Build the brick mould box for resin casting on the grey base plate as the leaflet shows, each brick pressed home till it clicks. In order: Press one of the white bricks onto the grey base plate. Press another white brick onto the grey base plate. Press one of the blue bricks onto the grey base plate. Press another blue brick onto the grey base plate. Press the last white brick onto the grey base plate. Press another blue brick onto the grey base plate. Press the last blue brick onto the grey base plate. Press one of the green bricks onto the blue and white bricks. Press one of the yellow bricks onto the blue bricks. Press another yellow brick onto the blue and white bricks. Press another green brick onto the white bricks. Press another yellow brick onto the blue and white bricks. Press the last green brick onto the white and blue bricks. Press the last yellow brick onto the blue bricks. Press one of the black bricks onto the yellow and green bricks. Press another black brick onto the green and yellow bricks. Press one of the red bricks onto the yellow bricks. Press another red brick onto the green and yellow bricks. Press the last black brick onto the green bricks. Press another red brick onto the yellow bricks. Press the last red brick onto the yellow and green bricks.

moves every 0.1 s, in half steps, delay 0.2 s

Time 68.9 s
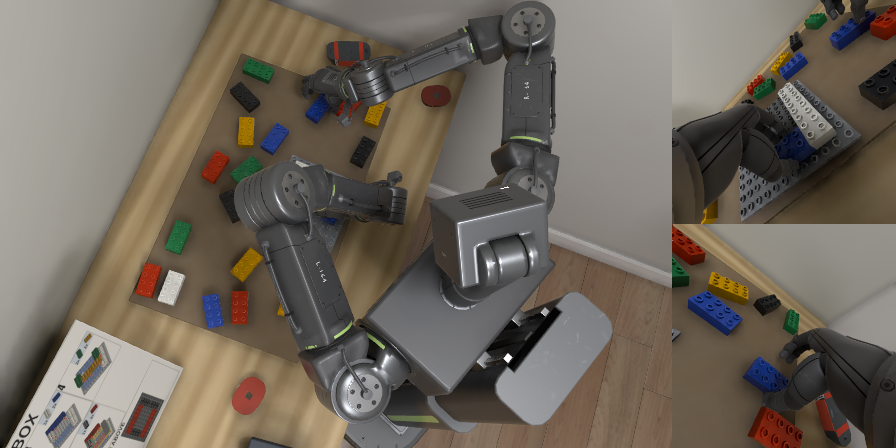C573 R522823411500600500419500558051t513507604i519571605m505571605r492534555l482532550e610753413 L529829354500600501592501461025t511480604i520443605m501443605r491464547l481465543e499735326

R498524498t500505500i500495500m500495500 L500496496t500501500i500499500m499499500
R500510496t500504500i500496500m500495500 L500490496t500501500i500498500m499499500
Rt500504500i500496500m500495500 L500482496t500501500i500498500m499498500
Rt500504500i501496500m500495500 L500462496t500506500i500494500m500495500r500500501l500501501e497470486
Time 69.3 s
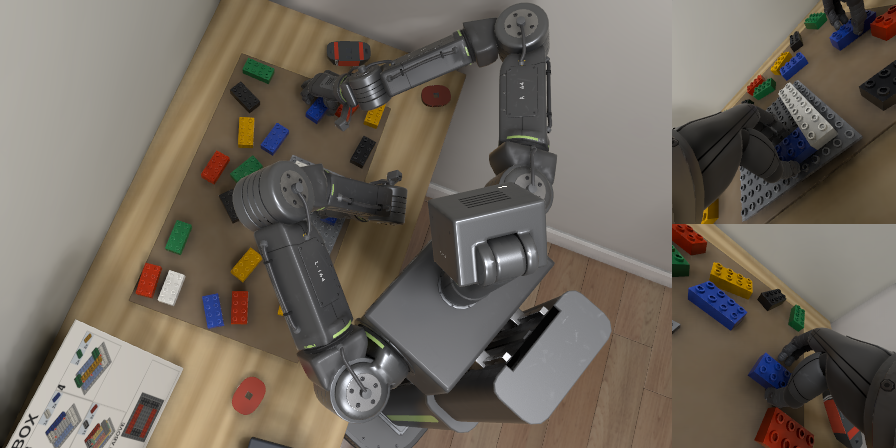C573 R521829411500600500419500558039t513513604i519565605m505566605r492534555l482532550e609756413 L529829354500600500592500461029t511483604i519441605m501441605r491464547l481465543e498735326

R500500498m500495500e498496500 L492446492t501511500i500489501m502488500r500501504e491454476
Rt500503500i500496500m500495500 L463450476500498500500t502509500m503489500r500501503l500501502e464458462
Rt499498500m500499500 L426464456t502505500m503493500r501502503l501501505e431470445
Rt500502500i499500500m500499499 L395484441t501501500m502498500r501502503l501501504
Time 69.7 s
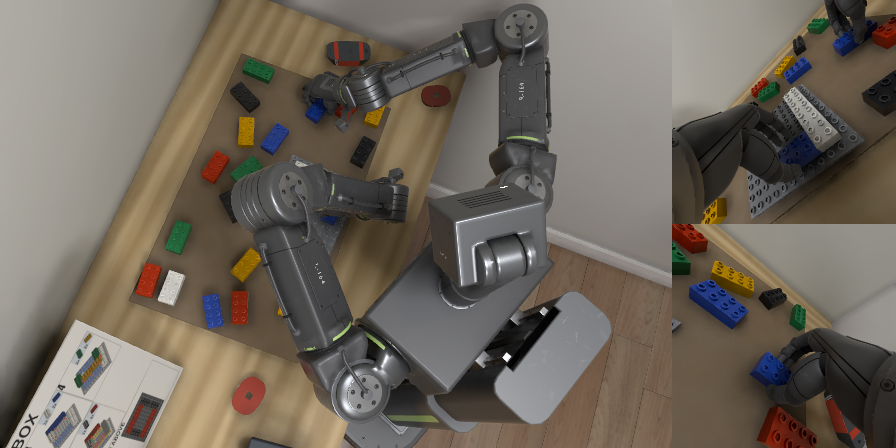C573 R521829411500600500419500558030t513517604i520560605m505560605r492534555l482532550e609756413 L529824353500600500592500461040t511488604i519435605m501436605r491465549l481465544e498731324

Rt500509499i500499500m500497499r500500499l500501499 L379494432500496500500m502500500e420464422
Rt501516497i500496499m500494498r500500497l500500498 L375498428r500500502l500500501e430460415
Ri499494499m500493498l501500498 L375500426l500500501e432462407
Rt501514497i499492498m500491497l501500498 L375500426498496502500r500500501l500500501e427474396
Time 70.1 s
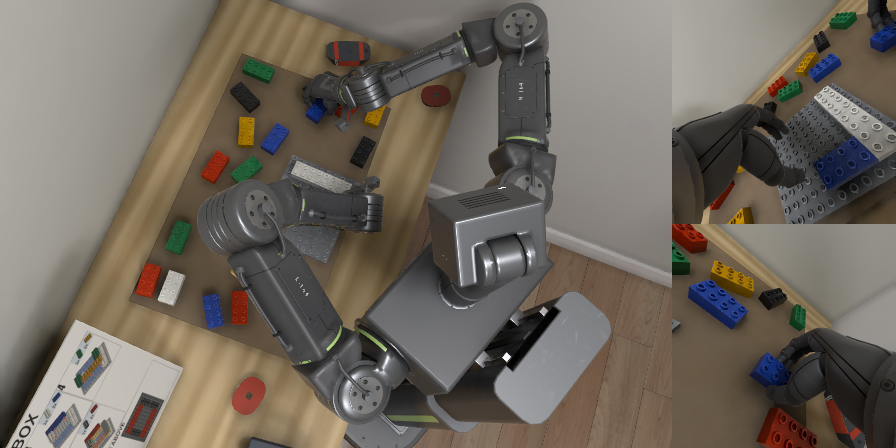C573 R521829411500600500419500558029t513517604i520559605m505559605r492534555l482533549e609755413 L514819345500600501592500462052t512493604i519429606m504429605r492467553l482467548e485725313

Rr500500498l501500498 L373500426r500500501e429480387
Rr500500498l500500498 L373500426500496500500r500500501l500500501e432488375
Rr500500498l500500498 L373500426500496500500r500499501e429506356
L373498428e420540326
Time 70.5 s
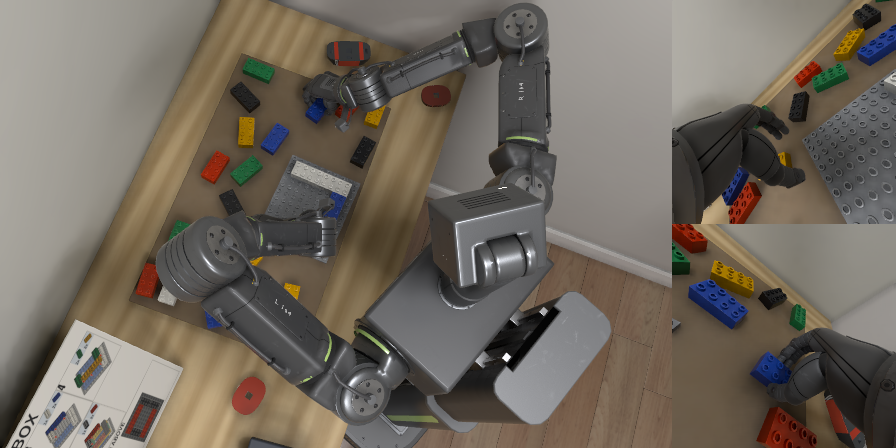C573 R521829411500600500419500558027t513519604i520558605m506558605r492534552l483533547e609755413 L493819333500600500593500464051t512493604i519429606m505429605r492467554l482467549e473720296

Rr500500498l500501498 L373498428500496502500e423572300
L371500426500494502500e444590293
L373506426e471594306
Rr500501498l500501499 L387518433e491586341
